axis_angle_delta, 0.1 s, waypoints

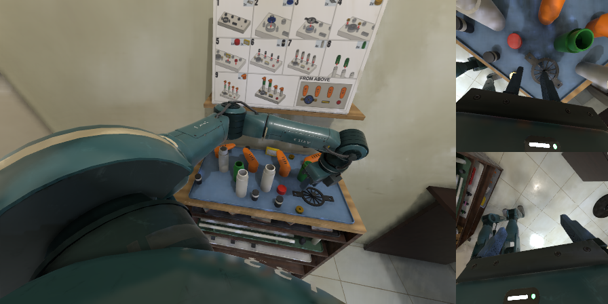R 283 -361 257, 0 0 -100, 0 -100 0, 110. L 514 140 89, 7 19 -98, 94 -35 0, 36. Base. Head 49 41. Camera 84 64 534, 49 57 -66, 76 -65 0

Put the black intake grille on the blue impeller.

right position: 0.0 0.0 -0.1; rotation: 0.95 0.30 -0.07 0.1
left position: 3.5 -2.4 -3.6; rotation: 0.34 -0.86 -0.37 0.4
head: -0.1 0.0
